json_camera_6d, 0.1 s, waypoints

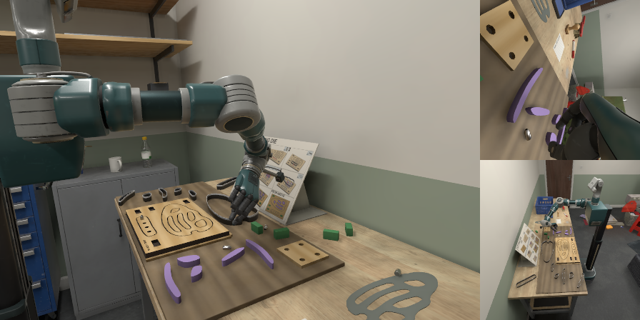R -15 164 822, -55 83 1, 23 16 -96, 10, tips 15 29 124, 15 65 125, 7 43 74, -10 41 66, -21 39 59. Base. Camera 416, -5 -98 -19
{"arm": {"position": [-0.015, 0.164, 0.822], "rotation": [0.801, 0.528, 0.284, 0.232, 0.164, -0.959], "gripper": 0.010, "thumb": [0.015, 0.029, 0.124], "index": [0.015, 0.065, 0.125], "middle": [0.007, 0.043, 0.074], "ring": [-0.010, 0.041, 0.066], "little": [-0.021, 0.039, 0.059]}, "base": [0.000, 0.000, 0.000]}

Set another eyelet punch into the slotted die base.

{"arm": {"position": [-0.023, 0.166, 0.819], "rotation": [0.760, 0.618, 0.200, 0.114, 0.177, -0.978], "gripper": 0.010, "thumb": [0.015, 0.029, 0.125], "index": [0.016, 0.064, 0.125], "middle": [0.007, 0.043, 0.074], "ring": [-0.010, 0.041, 0.065], "little": [-0.022, 0.039, 0.059]}, "base": [0.000, 0.000, 0.000]}
